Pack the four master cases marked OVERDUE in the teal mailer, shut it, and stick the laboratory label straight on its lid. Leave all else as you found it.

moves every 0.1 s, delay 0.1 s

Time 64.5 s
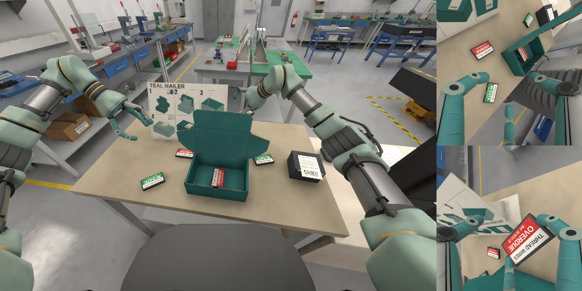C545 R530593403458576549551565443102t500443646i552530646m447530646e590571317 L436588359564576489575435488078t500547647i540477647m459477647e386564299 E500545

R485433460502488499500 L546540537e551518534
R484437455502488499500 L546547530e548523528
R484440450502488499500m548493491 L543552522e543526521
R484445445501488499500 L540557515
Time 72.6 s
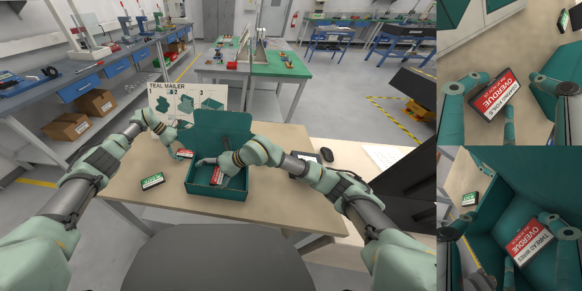C545 R497629338438576520577564497106t500436649i552530649m448530649e597603301 L464640376564576489575436487078t500547647i540477647m459477647e417588313 E500545

Rt500491498
hold
hold
hold
Rm499500500 Lt500496500i497502500m503501500
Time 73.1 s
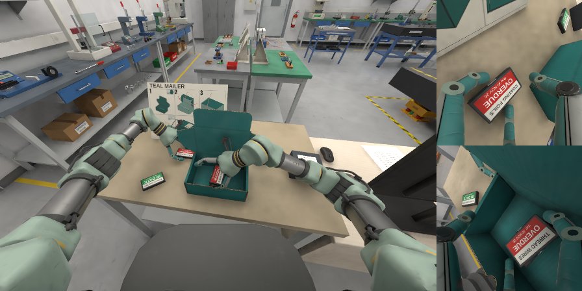C545 R497629338438576520577564497127t500428647i562536647m438536647e597603301 L464641376563577489575436487077t500547647i540477647m459477647e417588313 E500545

Lt500488500i490506500m510506500
Lt500488500i490506500m511506500
Lt500497499i496502499m504502499
L501497498t500490497i486508496m514508496
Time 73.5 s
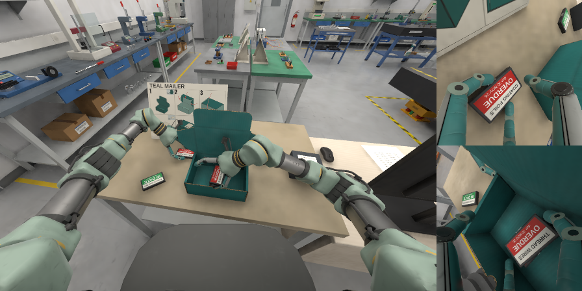C545 R497629338438576520577564497128t500428646i562536647m437536647e597603301 L464641376563577489575436487060t500536647i534481647m466481647e417588313 E500545

Lt500481493i473515489m526515489
Lt500471489i463520481m536520481
Lt500481492i466516483m534516483
Lt500514506i498494502m502494502
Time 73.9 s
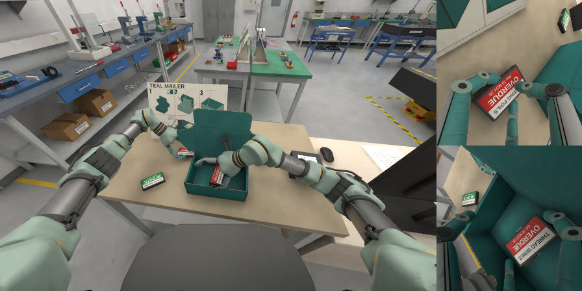C545 R497629338438576520577564497128t500428646i562536647m437536647e597603301 L464641376564576489575436487037t500514639i531493644m468493644e417588313 E500545

L500494498i498488503m503489503
L500489497i497487503m503487503
L500482497i495491501m505492501
L500476497i494495500m506495500
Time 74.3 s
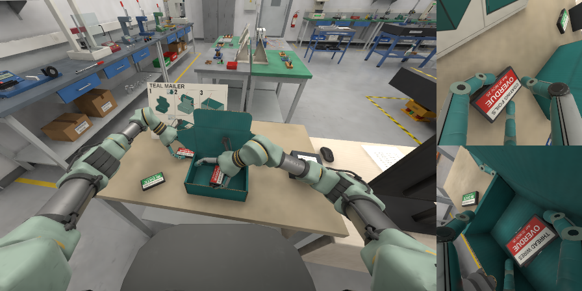C545 R497629338438576520577564497128t500428646i562536647m437536647e597603301 L464639376563577489575436487055t500532646i533482648m467483648e417588313 E500545

L501472498t500501500i493498499m507497499
L501471498i493501498m508500498
L501478498i492502497m509501498
Li491503497m509503498
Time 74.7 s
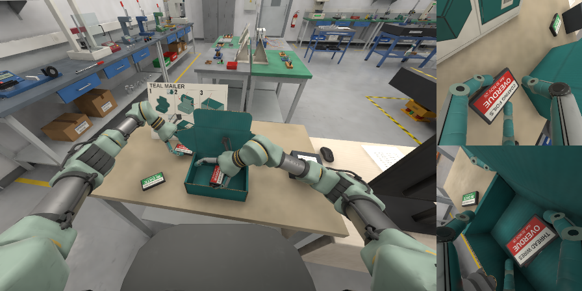C545 R497629338438576520577564497128t500428646i562536647m437536647e597603301 L464632376563577489575436487059t500533646i533478648m467478648e414585313 E500545

Li490504497m510504498
Li490505497m510505497
Li489505497m511505497
Li488505497m512505497
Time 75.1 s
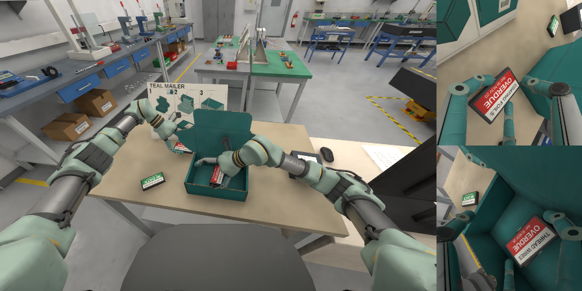C545 R497629338438576520577564497128t500428646i562536647m437536647e597603301 L464630376563577489575436487057t500533646i533481647m467480647e413584313 E500545

L500498498m512504497
Li487504497m513504496
Li486504497m514504496
hold
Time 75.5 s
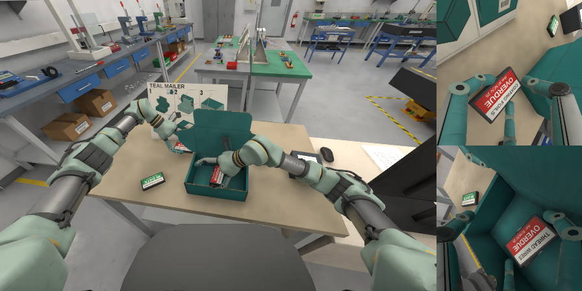C545 R497629338438576520577564497128t500428646i562536647m437536647e597603301 L464630376564576489575436487055t500533646i533482647m468483647e413584313 E500545

Li485504497m515504497
R501495499t500507500i494497500m506497500 L498495498i484504497
R504488498t500513500i490494500m511494500 L490488499m516503496
R507476498i490494500 L478483498501499500500i483503496m517503496
R512461497i490494500m510494500 L459483494502499500500i482503496
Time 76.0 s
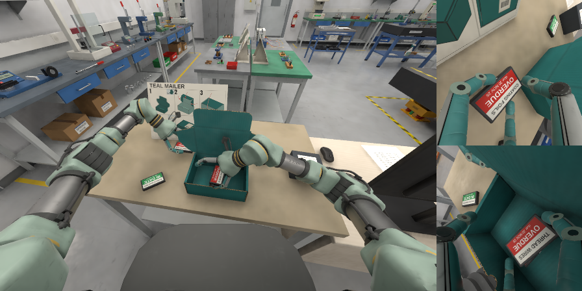C545 R497629338438576520577564497117t500434647i558533647m442533647e597602301 L463629376564576489575436487055t500533646i532484647m468484647e413583313 E500545

R518449495t500504500i489494500m510494500 L447485485m518503496e468496484
R528444492t500503500i489494500m510494500 L445487470503500500500i481503495m519503495e454504471
R539448487t500505500i490494500m510494500 L457486456503500499500e447510461
R553460481t500508500i490494500m510494500 L480483444503500499500i480503495m520503495e447515454
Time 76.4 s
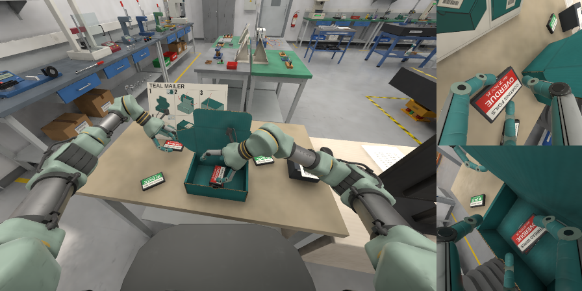C545 R502616337438576521577564497092t500442646i545526647m454526647e601595304 L450625374564577491576436487054t500533646i532484647m468483647e403581308 E500545

R563472477t500509500i490494500m510494500 L504478438503500499500
R570482476t500509500i490494500m510494500 L525476438503500500500i479503494m521503494
R573488478t500511500i490494500m510494500 L539474442m522503494
R574490481t500512500i490494500m510494500 L549474448502500499500i478502494
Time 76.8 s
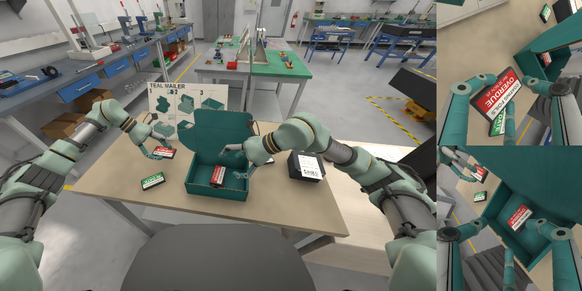C545 R519606332438576521577564497069t500452646i534520647m466520647e617587296 L446619357564577494575436485054t500533646i532484647m468483647e388586294 E500545

R574488485t500512500i494497500m509495500 L554475454502500499500i478502493m523503493
R573484490t500512500i495498500m504498500 L558476459503500499500i477502493
R571477497t500511500i497498500m503498500 L561478464503500499500m524503493e519514512
R566469506t500505498i491494497m508495497 L565480469503500499500i476503493
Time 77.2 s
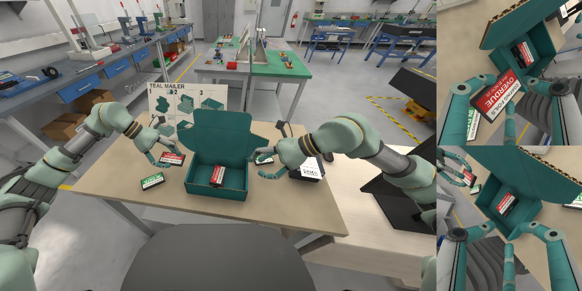C545 R541602327438576521577564497045t500466647i525515647m476514647e633581279 L461612343564577497575436483054t500533646i532483647m468483647e385589290 E500545

R559463512t500501500i499499500m502499500 L568484475i476503492m525503492
R547463513t500505499i494497498m506497498 L570488484502500499500m526503492
R534469510t500514496i486492493m514492493 L570497492502500499500i475503492
R519480505t500502501i502501501m498501501 L567510501m527503491
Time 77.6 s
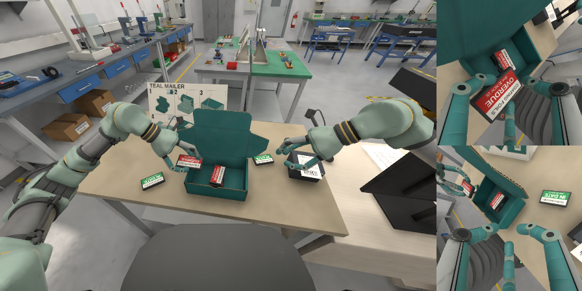C545 R560593330438576520577564497034t500472646i520512646m480512646e641572268 L481607335564577499575437482054t500533646i532483647m468483647e394593297 E500545

R509489501 L559524506i474503491e548521519
L545537506m528504491e539526508
L531543504i473503491e528528498
L519542500m529504490
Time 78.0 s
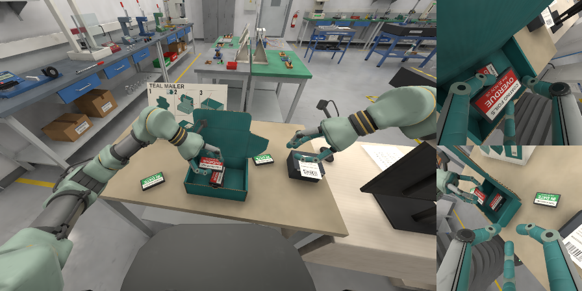C545 R565588331438576520577564497032t500475647i521512646m480512646e641569267 L500613336565576500575437481054t500533646i532483647m468483647e408598304 E500545

Rm499501500 L513536498i472503490
L508528498
R499499499 L506520498m530504489
Li471503489m530505489
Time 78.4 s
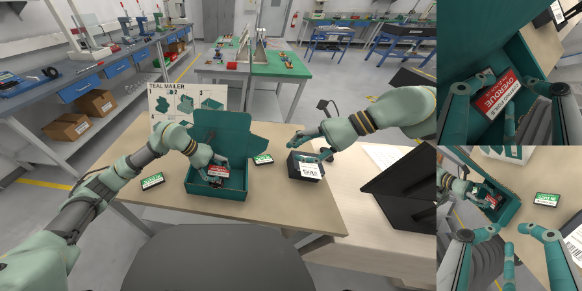C545 R565588331438576520577564497035t500474647i522513647m478513647e641569267 L506625336565576500575436481054t500533646i532483647m468483647e413606301 E500545

L501505499m531505489
L500501499i470503489
Lm532505488
Li469503489
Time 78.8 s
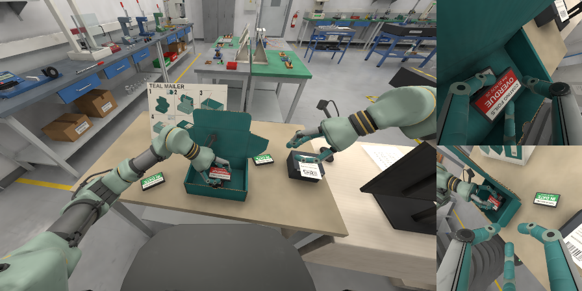C545 R565588331438576520577564497035t500474647i522513647m478513647e641569267 L507628336565576500575436481054t500533646i532483647m468483647e413607300 E500545

hold
Li468503488m533505487
hold
R497499499 L498498499m534506487
L497498500i467504488
Li467504487m535506486
Li466504487
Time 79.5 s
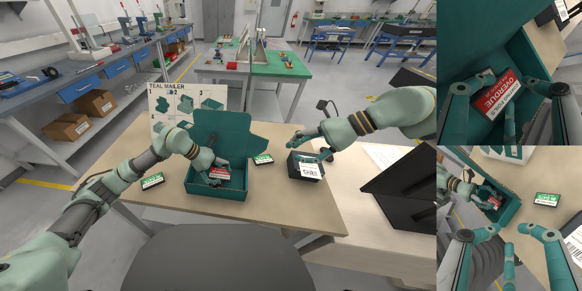C545 R564589331438576520577564497035t500474647i522513647m478513647e641569267 L507628336565576500575436481054t500533646i532483647m468483647e413607300 E500545

L499499499
Lm536506485
Li465504486
Lt500504500i467503487m534504486
Lt500512500i474498490m527500489
Lt500516500i480495492m522496491
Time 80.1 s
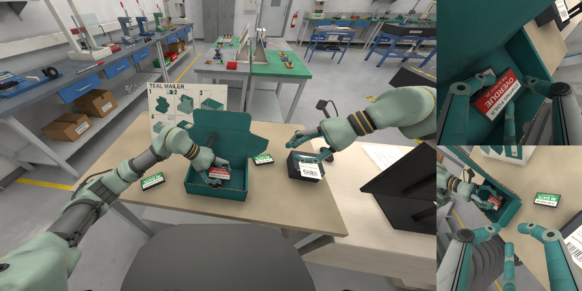C545 R564589331438576520577564497035t500474647i522513647m478513647e641569267 L506628337565576500575436481056t500535646i532482647m468483647e413607300 E500545

Lt500512500i481494493m520495492
Li483497494m518497494
Li483498495m516498495
Li485501496m514498496
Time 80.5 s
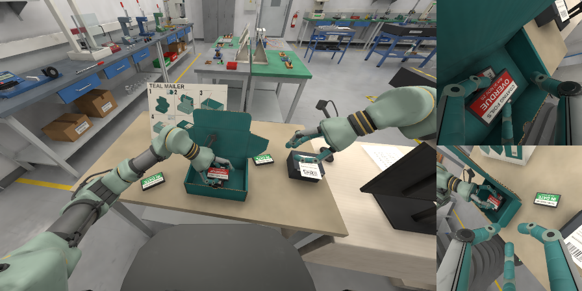C545 R564589331438576520577564497035t500474647i522513647m478513647e641569267 L506628337565576500575436481071t500549647i533473645m469476645e413607300 E500545

Li487502497m513497497
Li489503497m510499498
Li490503498m508500499
Li491503498m506501499
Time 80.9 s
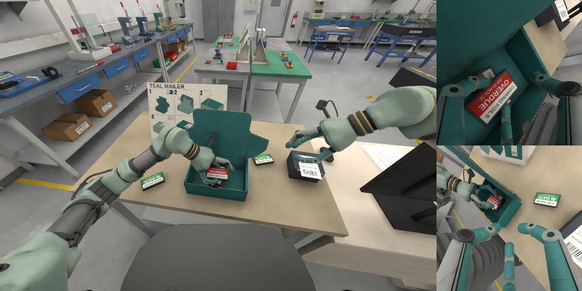C545 R564589331438576520577564497035t500474647i522513647m478513647e641569267 L506628337565576500575436481073t500549647i533472645m468473645e413607300 E500545

Li493503499m504501499
Li495503500m503501500
Li496503500m501500500
Li498503501m500500501
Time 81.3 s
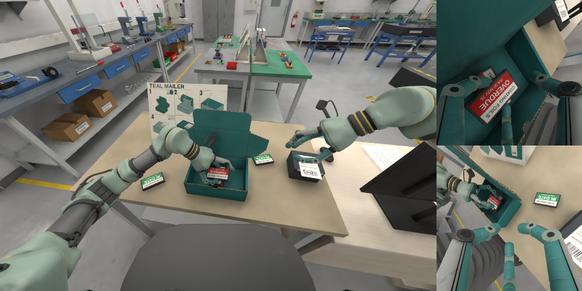C545 R564589331438576520577564497035t500474647i522513647m478513647e641569267 L506628337565576500575436481073t500549647i533473645m467474645e413607300 E500545

Li500502501m499500501
Li500500501m499498501
Li502500500m498499500
Li503500500m496498500
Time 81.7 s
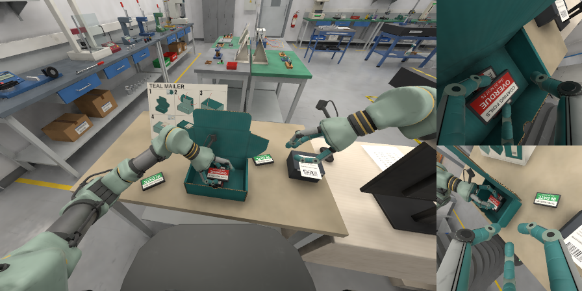C545 R564589331438576520577564497035t500474647i522513647m478513647e641569267 L506628337565576500575436481074t500549647i534475646m465473646e413607300 E500545

Li507501500m495499500
Li507500500m494499501
Li506500500m494499501
Lm494500501
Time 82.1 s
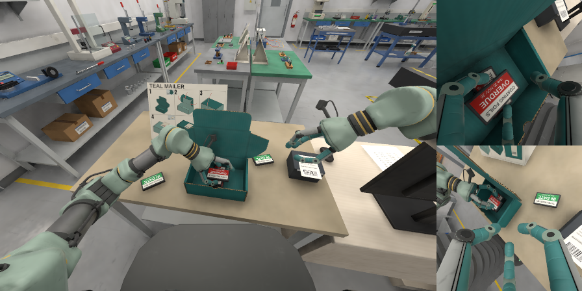C545 R564589331438576520577564497035t500474647i522513647m478513647e641569267 L506628337565576500575437481079t500549647i540475646m462474646e413607301 E500545

Lm493500500
Lm494500500
Lm495500500
Lm496499500
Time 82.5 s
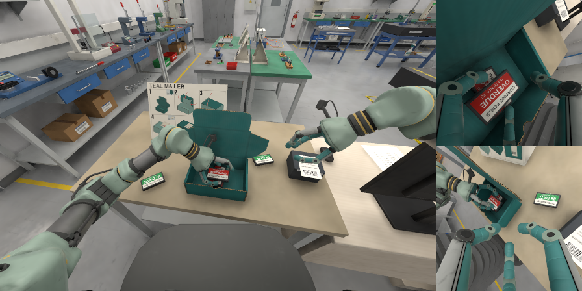C545 R564589331438576520577564497035t500474647i522513647m478513647e641569267 L506628337565576500575437481083t500549647i542475646m456476647e413607301 E500545

Lm497499500
hold
Lm499498500
hold
L499498499t500497500i498502500m501499500
L497493499t500489500i491506500m510504500
L494484500t500488500i490506500m511505500
L489469500t500488500i490506500m511505500
L485455501t500488500i490506500m511506500
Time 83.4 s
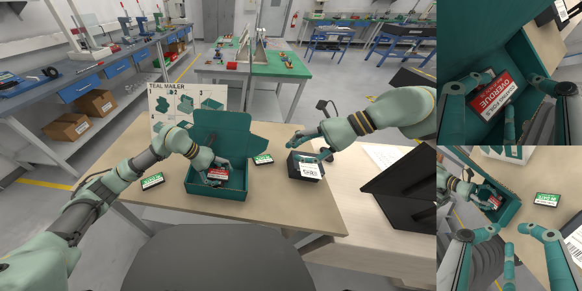C545 R564589331438576520577564497035t500474647i522513647m478513647e641569267 L506627337565576500575437481068t500541647i536479646m462478647e413606301 E500545

L477446499t500488500i490506500m511506500e485472511
L468443496t500495500i491505500m510506500e479470507
L456449493t500496500i496502500m505503500
L446458492m501501500
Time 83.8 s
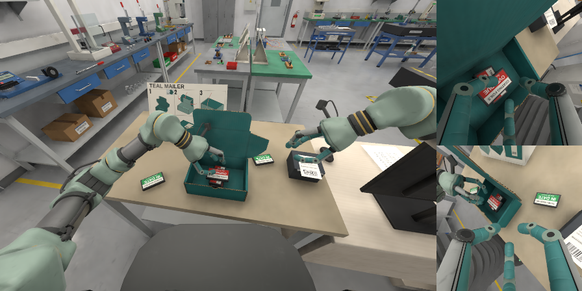C545 R564588331438576520577564497035t500474647i522513647m478513647e641569267 L500613337565576500575437481042t500528647i525486647m474485647e408599304 E500545

L439466496t500492498i493504497m507504497
L435472500t500498499i498501499m502501499
L433474507t500501500i500500501m501500500
L433476512t500503501
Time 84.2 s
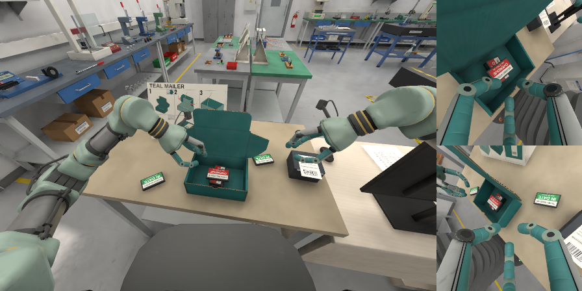C545 R564588331438576520577564497035t500474647i522513647m478513647e641569267 L484601336565576500575436481031t500523646i520489645m479488645e396591300 E500545

L434476517e470474483
L436477521e475474486
L436478524e480475489
L437480526
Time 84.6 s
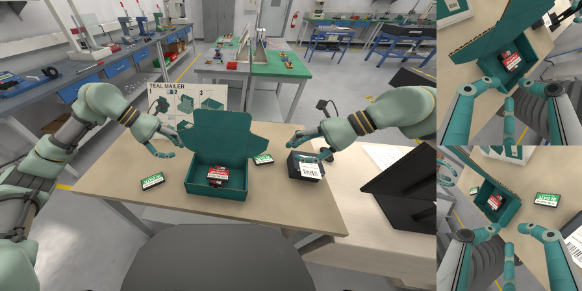C545 R564588331438576520577564497035t500474647i522513647m478513647e641569267 L464595340565576500575436481036t500526646i523487647m478487646e385583294 E500545

L443484524
L452488520
L467492513
L481495507
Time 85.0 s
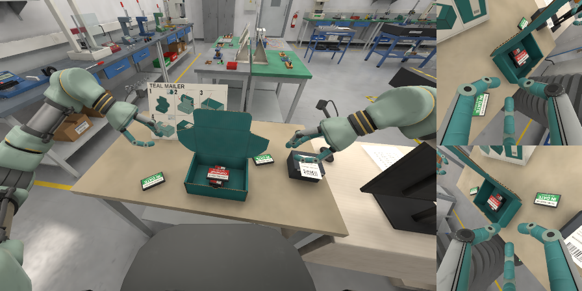C545 R564588331438576520577564497035t500474647i522513647m478513647e641569267 L446589348565576500574436481036t500526646i523487647m478487646e380575291 E500545

hold
hold
hold
hold
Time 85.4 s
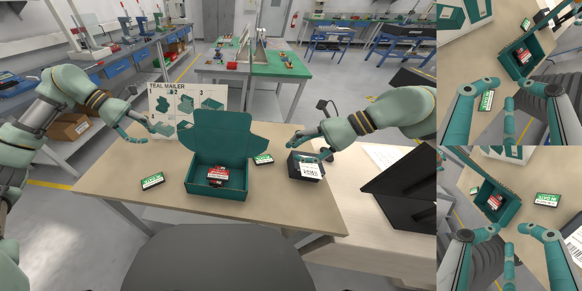C545 R564588331438576520577564497035t500474647i522513647m478513647e641569267 L441589350565576500575436481036t500526646i523487647m478487646e380573291 E500545

hold
hold
L501499499
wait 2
B498501498
B490507492
B477517482
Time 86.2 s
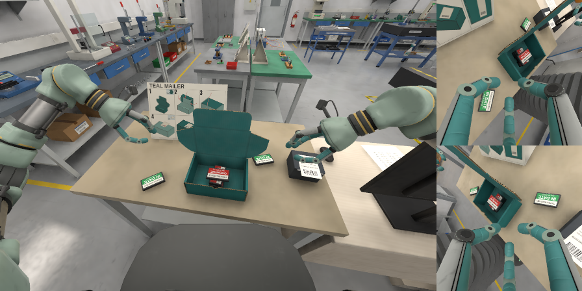C545 R564589331438576520577564497035t500474647i522513647m478513647e641569267 L442589350565576500575436481036t500526646i523487647m478487646e380573290 E500545

B464527472
B456533465
B453535463
B455534465
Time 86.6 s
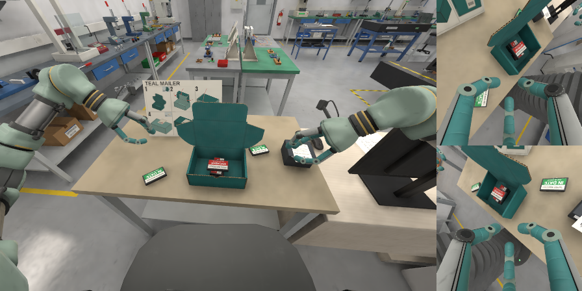C545 R564588330438576520577564497035t500474647i522513647m478513647e642569271 L441588349565576500575436481036t500526646i523487647m478487646e379573290 E500545

B463528471
L503502506 B476518480
B490508491
hold
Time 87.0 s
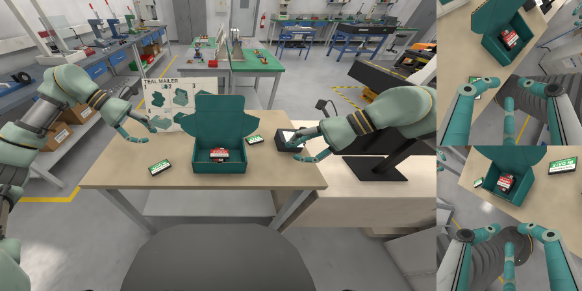C545 R565588333438576521577563497035t500474647i522513647m478513647e643570272 L442588352565576500574436481036t500526646i523487647m478487646e382573294 E500545

hold
hold
hold
hold
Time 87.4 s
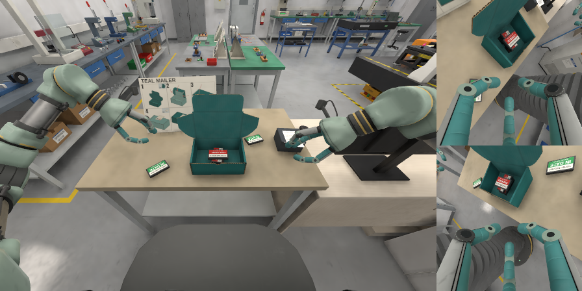C546 R564589331438576520577564496035t500474647i522513647m478513647e641569267 L442589350565576500575436481036t500526646i523487647m478487646e379573290 E500545

L498498496
hold
hold
hold
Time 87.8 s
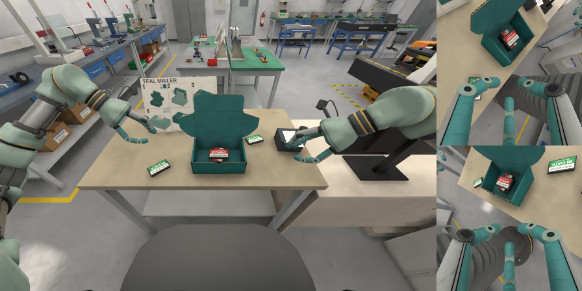C545 R565588331438576520577564497035t500474647i522513647m478513647e642569268 L442589351565576500575436481036t500526646i523487647m478487646e380573291 E500545

hold
hold
hold
hold
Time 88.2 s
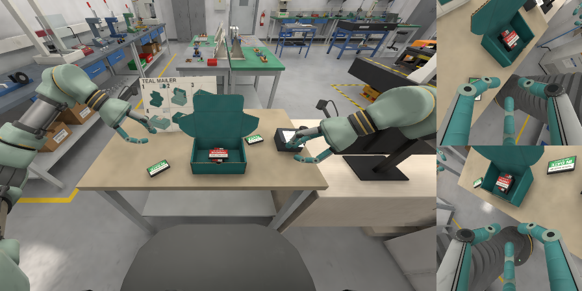C545 R564588331438576520577564497035t500474647i522513647m478513647e641569267 L442589350565576500575436481036t500526646i523487647m478487646e380573291 E500545

R497500510498501500500 L502500506498497500500
R494501522495503501500 L505501514495494500500
R491502538491505502500 L509501524491489500500
R488502551489507502500 L511502533489486500500
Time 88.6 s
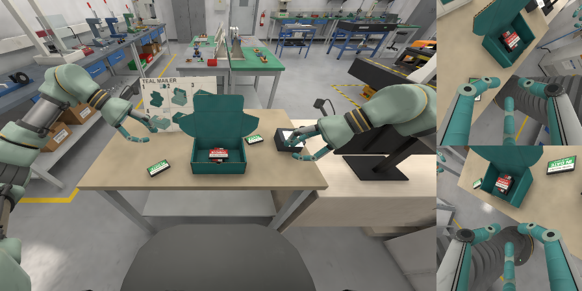C545 R564589335438576519577564494035t500474647i522513647m478513647e640570270 L442589353565576500575436485036t500526646i523487647m478487646e381573292 E500545

R487501559487508502500 L513502538487483499500
R487500563487509502500 L513501541487482499500
R489498564486509502500 L512500541486481499500
R490496564486509502500 L511498541486482500500
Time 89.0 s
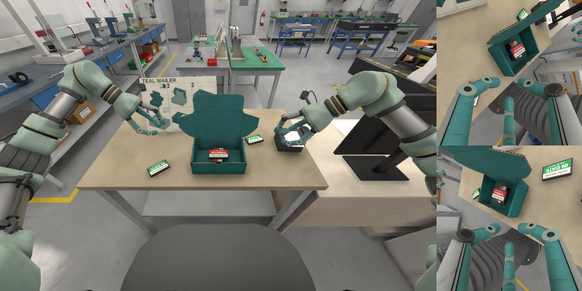C545 R560589352437577514574564479035t500474647i522513647m478513647e631571285 L446590364566576500575435507036t500526646i523487647m478487646e388572299 E500545

R491495564486509503500 L510497541486482500500
R492495564487509502500 L510497541486482500500
R490498561487509502500 L511499539487482500500
R488501557488509502500 L512502536488483500500
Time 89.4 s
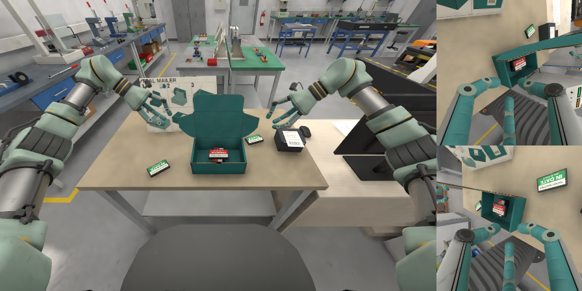C545 R557589372436577507570562463035t500474647i522513647m478513647e618567301 L449590377566575501572437530036t500526646i523487647m478487646e398567308 E500545

R483507544489508502500 L514506527489485500500
R480514530491507501500 L515509518491487500500
R483514515494505501500 L513509508493490500500
hold
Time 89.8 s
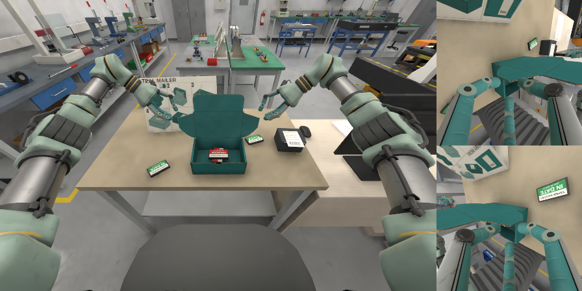C546 R552591385435576503565558450035t500474647i522513647m478513647e601560313 L453592386565576502565442548036t500526646i523487647m478487646e409563314 E500545

R495504500499502500500 L504502499
hold
hold
hold
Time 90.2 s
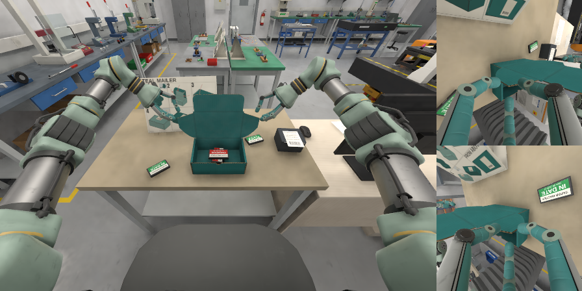C545 R550593387435576503564557448035t500474647i522513647m478513647e597561315 L455593386565576503563443552036t500526646i523487647m478487646e410564315 E500545

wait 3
R500498497
R501498496 L500498496
hold
hold
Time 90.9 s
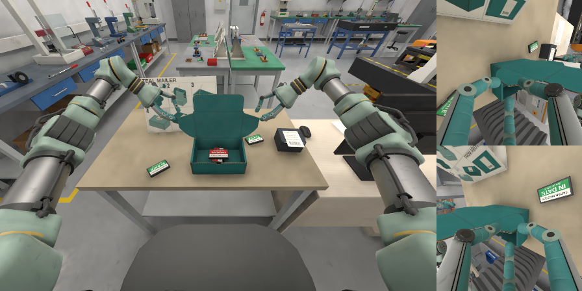C545 R551593387435576503564557448035t500474647i522513647m478513647e597561315 L455593386565576503563443552036t500526646i523487647m478487646e410564315 E500545

hold
L501499498
R499499498
R498500498t500506500i496498500m504497500 L503501498t500495500i495503499m503502500
R494505497 L508505497
R490511496500500501500t500506500i496498500 L514511496t500495500i495503499m503502500
R487515496t500506500i496498500m504498500 L517514496t500495500i496502500m504502500
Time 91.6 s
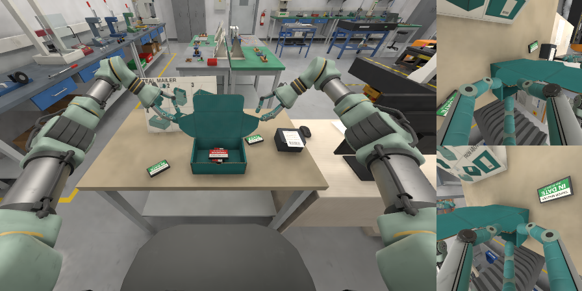C545 R550593386435576503564557448029t500478647i520511647m480511647e598561315 L455594386565576503563443552030t500522647i520489647m479488646e410564315 E500545

R487515497t500506500i496498500m504498500 L516514497t500495500i496502500m503502500
R488512497t500506500i496497500m504498500 L513512497t500495500i496502500m504502500
R490509497t500506500i495497500m504498500 L510509498t500495500i496502500m504502500
Rt500506500i495497500m504498500 Lt500495500i496502500m504502500
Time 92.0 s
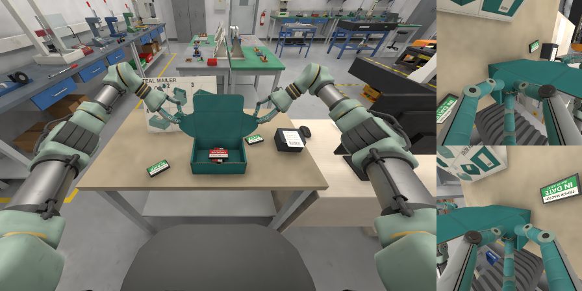C545 R547598386434575503563557448018t500485647i516509647m484509647e597565315 L460598386565576503563443552020t500517647i516491646m483490646e411568315 E500545

Rt500506500i495497500m504497500 Lt500495500i496502500m504502500
Rt500506500i495497500m505497500 L501500498t500495500i496502500m504502500
Rt500506500i495497500m505497500 Lt500495500i496502500m504502500
Rt500501500i495497500m503499500 Lt500495500i496503500m504503500
